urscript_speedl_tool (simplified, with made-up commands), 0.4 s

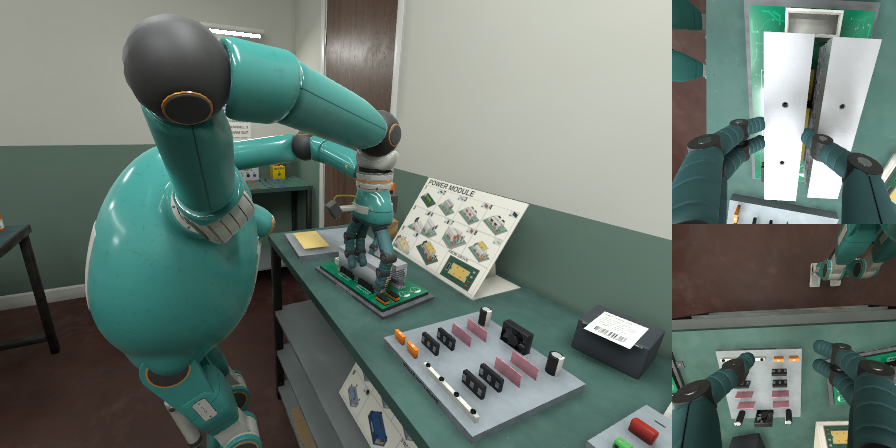R 65 261 546, 0 100 0, -42 0 91, 64, tips 0 -41 146, 12 40 147, -12 40 147. L 89 378 885, -2 100 -1, 83 2 56, 36, tips 0 26 144, 12 -26 146, -12 -26 146. Base. Camera 482, 1 31 95, 100 -2 0

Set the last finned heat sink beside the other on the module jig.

right: speedl(in_tool([0.000, 0.000, 0.000, 0.00, 0.00, 0.00]), a=5)
right: rq_move(126)
right: set_thumb([0.000, 0.000, 0.000])
right: set_index([0.000, 0.000, 0.000])
right: set_middle([0.000, 0.000, 0.000])
left: speedl(in_tool([0.000, 0.002, 0.014, 0.00, 0.00, 0.00]), a=5)
left: rq_move(213)
left: set_thumb([0.000, 0.000, 0.000])
left: set_index([0.000, 0.000, 0.000])
left: set_middle([0.000, 0.000, 0.000])
set_base([0.000, 0.000, 0.000])
